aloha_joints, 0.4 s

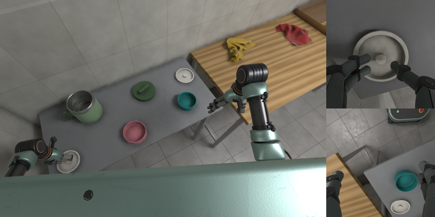R joints 6 16 106 17 -111 -85, 437 -310 1013, 0 0 -100, 0 100 0, 126, tips 0 -75 146, 12 74 147, -12 74 147. L joints -16 37 77 40 -63 81, 292 491 812, 0 0 -100, 0 -100 0, 34, tips 0 26 146, 12 -25 147, -12 -25 147. Torso joints 916. Base. Camera 116 -3 1658, 46 -3 -89, -6 -100 0
[-0.286, 0.639, 1.336, 0.695, -1.098, 1.420, 0.27, 0.000, 0.026, 0.146, 0.012, -0.025, 0.147, -0.012, -0.025, 0.147, 0.101, 0.282, 1.847, 0.301, -1.937, -1.489, 1.00, 0.000, -0.075, 0.146, 0.012, 0.074, 0.147, -0.012, 0.074, 0.147, 0.916, 0.000, 0.000, 0.000]

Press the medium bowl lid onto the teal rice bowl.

[-0.257, 0.605, 1.278, 0.673, -1.077, 1.388, 0.26, 0.000, 0.026, 0.146, 0.012, -0.025, 0.147, -0.012, -0.025, 0.147, 0.101, 0.282, 1.846, 0.301, -1.936, -1.490, 1.00, 0.000, -0.075, 0.146, 0.012, 0.074, 0.147, -0.012, 0.074, 0.147, 0.916, 0.000, 0.000, 0.000]
